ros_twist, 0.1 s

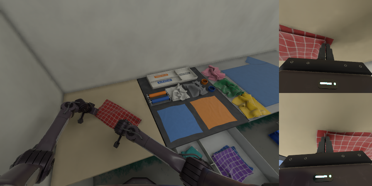R 446 81 826, 26 -5 -97, 34 94 4, 2. L 609 340 828, 37 -6 -93, 33 94 7, 2. Base. Head 0 49. Camera 135 2 1591, 66 0 -75, 0 -100 0

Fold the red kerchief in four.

right_twist: {linear: {x: -0.009, y: 0.010, z: -0.013}, angular: {x: 0.00, y: 0.00, z: 0.00}}
right_gripper: {position: 0.003}
left_twist: {linear: {x: -0.017, y: 0.017, z: -0.012}, angular: {x: 0.00, y: 0.00, z: 0.00}}
left_gripper: {position: 0.003}
cmd_vel: {linear: {x: 0.000, y: 0.000}, angular: {z: 0.00}}
head: {pan: 0.00, tilt: 0.00}
